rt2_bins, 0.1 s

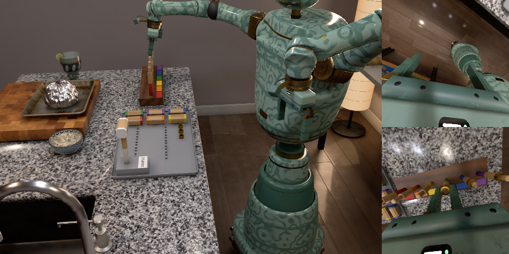R 461 -567 189, 19 -6 -98, -27 -96 0, 20. L 297 402 273, 0 0 -100, 0 -100 0, 110. Base. Camera 870 1189 837, -28 -81 -52, -94 34 -2

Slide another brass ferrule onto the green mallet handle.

0 128 128 125 128 128 128 255 128 128 128 128 128 128 0 128 128 128
